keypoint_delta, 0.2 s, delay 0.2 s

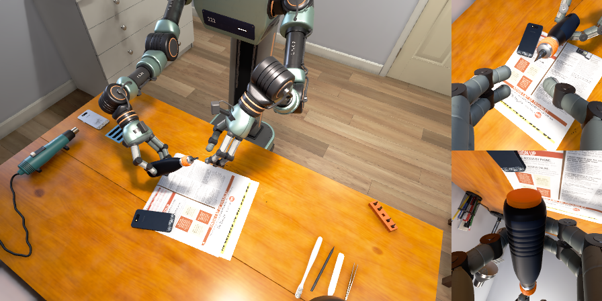R -183 663 467, 56 53 -64, 51 38 77, 29, tips 0 -24 145, 12 22 146, -12 21 146. L -23 547 427, -56 79 -25, -18 18 97, 35, tips 0 27 145, 12 -25 147, -12 -25 146. Camera 799, 2 78 62, 100 -2 0

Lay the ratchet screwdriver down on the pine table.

R488499520498511510493486483t500528489i500479493m500475489 L459506516486499539520510477t500516500i500483499m500484500
